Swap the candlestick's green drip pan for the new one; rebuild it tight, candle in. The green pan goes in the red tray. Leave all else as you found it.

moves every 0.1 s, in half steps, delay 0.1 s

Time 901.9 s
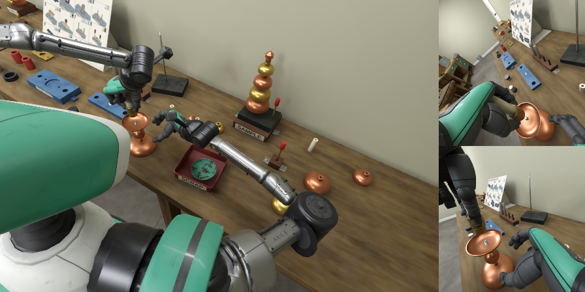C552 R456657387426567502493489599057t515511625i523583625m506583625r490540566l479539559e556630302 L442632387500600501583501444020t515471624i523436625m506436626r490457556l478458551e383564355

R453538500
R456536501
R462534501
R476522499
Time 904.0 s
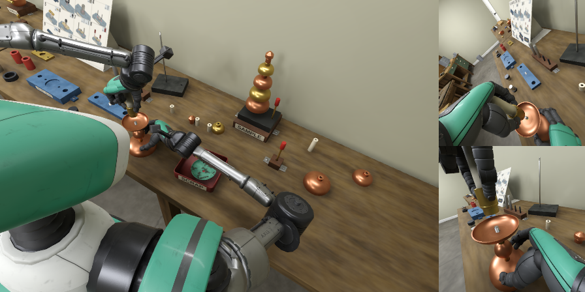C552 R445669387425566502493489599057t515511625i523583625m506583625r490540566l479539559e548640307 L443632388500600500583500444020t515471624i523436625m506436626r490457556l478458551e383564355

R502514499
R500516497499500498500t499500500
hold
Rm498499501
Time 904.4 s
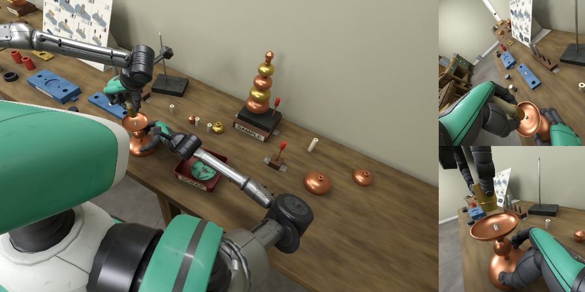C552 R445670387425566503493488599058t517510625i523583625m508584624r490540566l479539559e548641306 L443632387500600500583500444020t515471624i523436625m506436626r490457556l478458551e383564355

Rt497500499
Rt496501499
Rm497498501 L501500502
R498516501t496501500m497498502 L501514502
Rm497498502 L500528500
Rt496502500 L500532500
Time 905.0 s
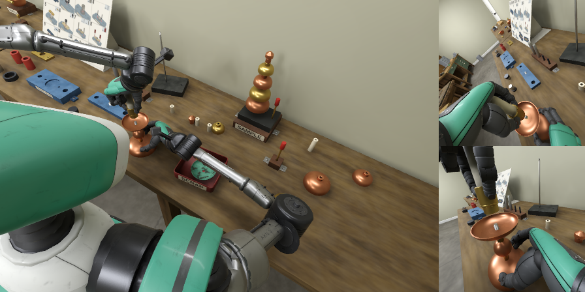C552 R445670387425566504493487599059t516509624i523583625m507583625r490540566l479539559e548641306 L443634387500600500583500444020t515471624i523436625m506436626r490457556l478458551e384565356

R499518498m497499501 L500524503
Rt495503500 L500512503
R499516498t495504500m496499501
hold
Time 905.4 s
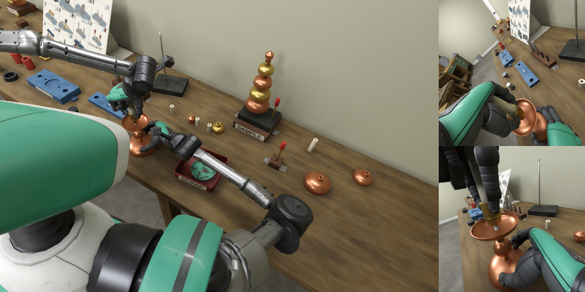C552 R445670387425566504494487599059t516509624i523583625m507583625r490540566l479539559e548642306 L443638387500600500583500444020t515471624i523436625m506436626r490457556l478458551e384567357

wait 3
Rt495504500 L500500503
L500500506
Rt495505500
hold
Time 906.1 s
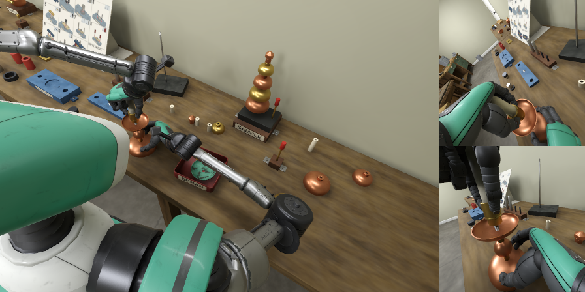C552 R445670387425566504493487599058t515510625i523583625m506583625r490540566l479539559e548641306 L443638387500600500583500444020t515471624i523436625m506436626r490457556l478458551e384567357

Rt496505499
Rt499505499i500498500m499497500
R500516500t500507500i500496500m500496500r500501498l500500498
Rt500507500r500500497 L498502501
Rm499496500l501500497 L500504500
Rr500500497 L499506498
R497516500t499505500i500501500m499497500r500500497l501501498 L500508500
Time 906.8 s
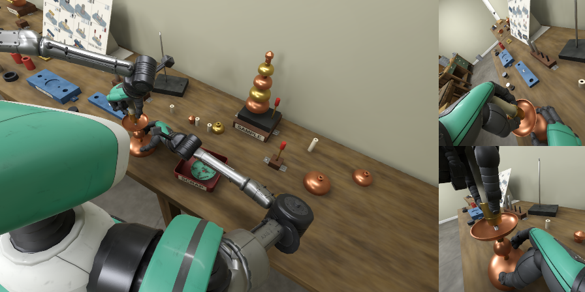C552 R445670387425566503493488599056t517510625i523579625m508583625r490540564l479539557e548641306 L443638387500600500583500444020t515471624i523436625m506436626r490457556l478458551e384567357

Rt499504500l500501498 L498508501
Rt498503500i500502500m498498500r499501498 L500506503
Rt498502500m498498500r499501500 L498506501
Rt498501500l500500501 L498506501
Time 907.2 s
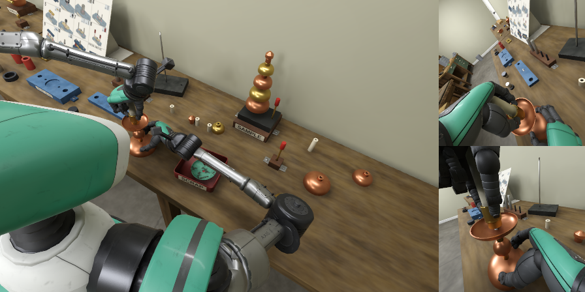C552 R445670387425566503493488599057t517510625i523580625m508583625r490540561l479540555e548641306 L443640387500600500583500444020t515471624i523436625m506436626r490457556l478458551e384567357

Ri500501500r500500502 L500500503
Rl500499502
hold
hold
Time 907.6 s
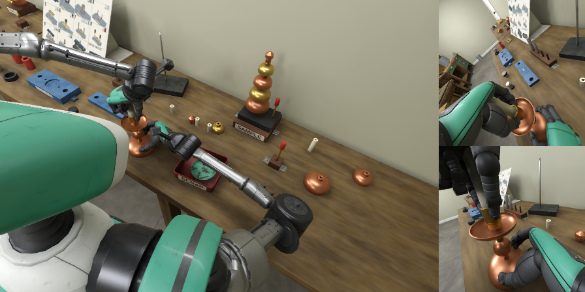C552 R445670387425566503493488599057t517510625i523581625m508583624r490541562l478540556e548641306 L442640387500600500583500445020t514471624i523436625m506436626r490457556l478458551e384567358

hold
hold
Rt498502500r500500501 L503500503500516500500
Rt498507499i500498500m498496500r500500499 L503500503500534497500
R501516502l501501498 L503500503500566497500t503482495i498510497m501508497
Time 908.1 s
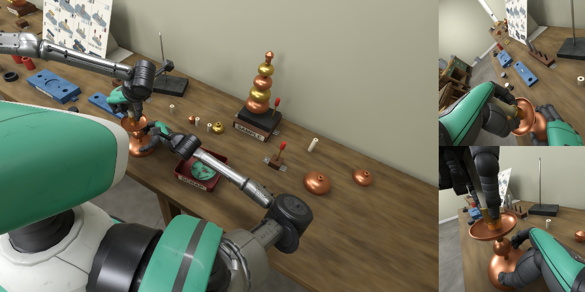C552 R445670387425566503493488599058t518510625i523581625m508583624r490541563l478539557e548641306 L442640387499600500579501439020t514471624i523436625m506436626r490457556l478458551e384567357

Ri500498500r500501498 L503500503499592498500e425502485
Rr500501498l501501498 L503500503499608498500
Rt498506500m498497501r500501497l500501498 L503502503499610498500e397524477
R501516502t498504500i500501500 L504502502500610497500
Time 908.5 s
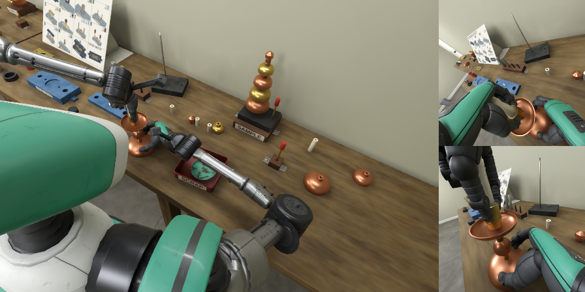C552 R445670387425566503493487599057t518510624i523579625m508583624r490541561l479541555e548641306 L442640387500600500528500404021t515472624i522436625m506436626r490457556l478458551e370568355

Rt497503500m498498501r500500499 L504502502502610499500t503483494i499509497m500507497
Ri500502500r500500501l500499501 L504502502500610500500e407556471
Rt497502500r500499502l500499502 L504502502499608498500
Rm498499501r500499503 L504502502499604498500
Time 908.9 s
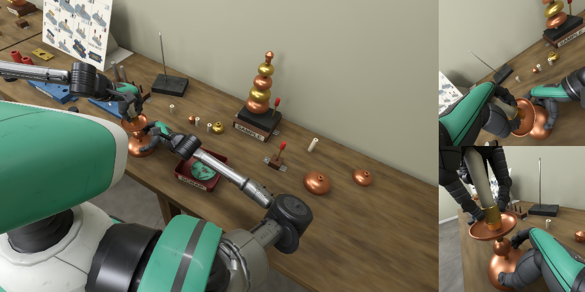C552 R445670387425566503493487599057t518509624i523581625m508583624r490541560l478541554e548641306 L442640387499600500454500411021t515473624i522437625m506436625r490457556l478458551e349578350

Rt497501500l501499502 L503502500500600497500
Rr500500502 L503502500499598498500
L504502502499598498500e497562521
Rt498502500l500500501 L503502503500600500500
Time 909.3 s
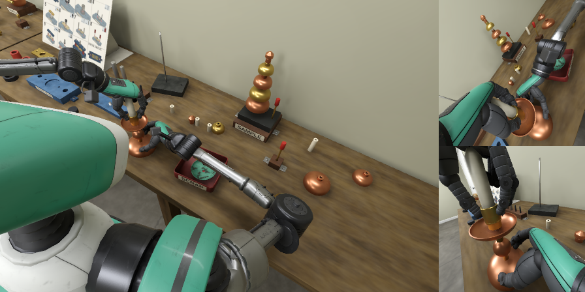C552 R445670387425566503493487599058t518509624i523581625m508583624r490541563l479539556e548642306 L442640387500600500408500461021t515473624i522437625m506437625r490457556l478458551e341588348

Rt498503500 L500502503500604500500t502482495i499507498m500504498
L501502502498610501500
L501502502497612500500
Rl500500499 L501502502497612500500
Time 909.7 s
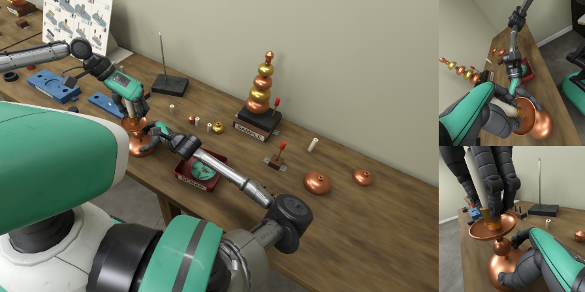C552 R445670387425566503493487599058t518510625i523581625m508583625r490541563l479539557e548642306 L442640387500600501405500532021t517473624i523436625m506437625r490457556l478458551e347596355

L501502502498610501500t499482495m500505499
Rt497502500 L501502502498610501500e596502545
Rl501500500 L501502502498610501500e599488537
L501502502500612503500
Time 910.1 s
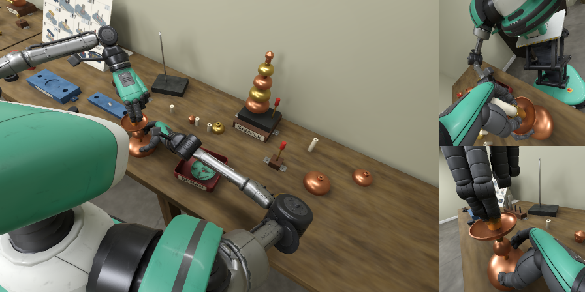C552 R445670387425566503493487599058t518509625i523581625m508583625r490541563l478539556e548642306 L442640387502600500453500588021t517472624i523435625m506436625r490457556l478458551e363599365

L501502502500612503500e595492522
L503502503500612503500t498484495i499510497e586478511
Rt497503500 L503500503500610503500e577434495
Rr500500499e498502501 L500500503501596504500e564420485
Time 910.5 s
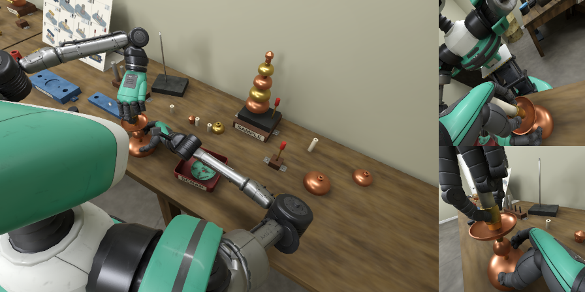C552 R445670387425566503493487599058t518509625i523581625m508583625r490541563l479540556e548641306 L443640387502600500528500596021t517471624i523435625m506436626r490457556l478458551e380596369

L500500503501570504500e547436484
L500500503500542503500
Lt498484495m500507497
L500500503501506502500
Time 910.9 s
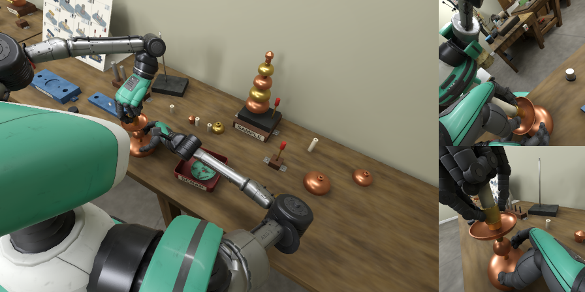C552 R445670387425566503493487599057t518510625i523581625m508583625r490541562l479540556e548642306 L443640387501600499566500575021t516471624i523435625m506435626r490457556l478458551e389585366

hold
hold
Rm498498501l500500499 L503500503501498502500t499488497i499508498m500506498
L503502503500492500500t499496499i500503499m500502499
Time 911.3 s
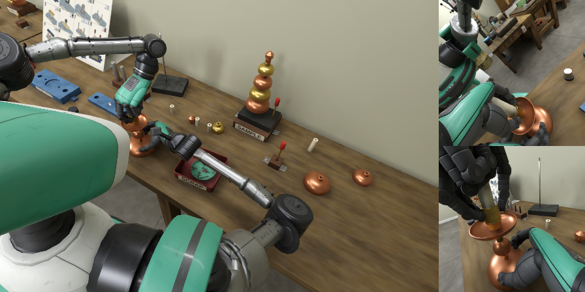C552 R445670387425566503493487599058t518510625i523581625m508583625r490541562l479539556e548642306 L443640387500600500566500575021t516471624i523435625m507435625r490457556l478458551e390584366

Rr500500499 L503502503500478500500t500501500i500499500m500499500e495494497
L501502502500458500500t500501500m500499500
L501500502500426500500t500502500i499498500m500499500
L500504503500400500500t500503500i499499500m500498500e446504496
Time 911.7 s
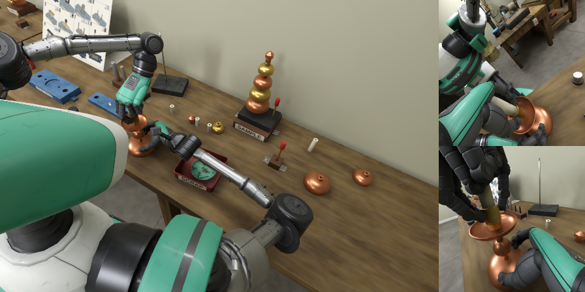C552 R445670387425566503493487599058t518510625i523581625m508583625r490541562l479540555e548641306 L443640387500600500549500587025t515473624i524432626m507433626r490457556l478458551e389584366

R500518500 L498502504500386500500t500505500i500496500m500495500r500501501l500501501
L498502501500384500500t500505500i500496500r500500503
Rl500500501 L498498501500384500500t500503501r500502506l501502505e394526483
R499516498t497502500m497499500r500500501 L497498500499382498500i500499500r500501504l500501504
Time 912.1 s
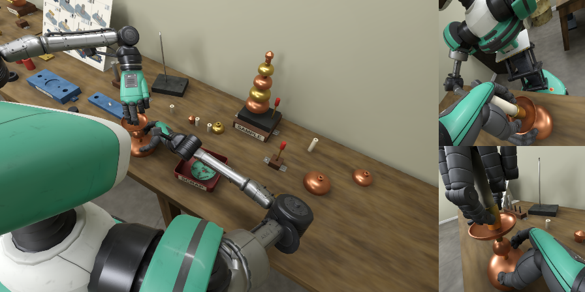C552 R445670387425566503493487599058t518510625i523581625m509583625r490541561l479539555e548642306 L443641387500600501474499597034t515478624i523429626m507429626r490458558l478459552e376585365

L498500501499382498500r500503504l501502506
L500500500502382499500r500502503e401492448
R500516500t497503500m498498501 L500500500502384499500r500501503l501501504
Rt497504500i500499500m498497501r499501499l500500499 L500498500502384499500r500500502e428472440
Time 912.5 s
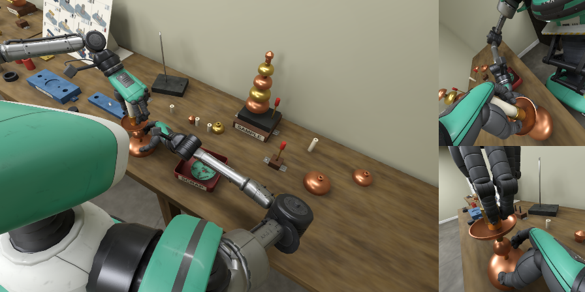C552 R445670387425566503493488599057t518510625i523581625m509584624r490541562l479539556e548641306 L443641387499600501412499547035t515478625i523428626m507428626r490461563l479461558e356588359

Rt497505500r499501498 L500500500499390498500r500500502
Rl500501498 L501498502502398499500r500499502e469454451
Rt497504500 L501500502502408499500
Rt497503500 L500500500500414500500
